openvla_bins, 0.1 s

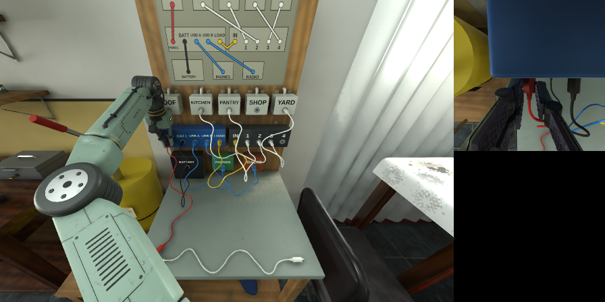R -262 -41 676, 0 69 72, 100 0 0, 14. Base. Head 0 33. Camera 578, 0 -84 -54

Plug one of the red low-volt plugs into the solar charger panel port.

128 128 128 128 128 128 0 128 128 128 128 128
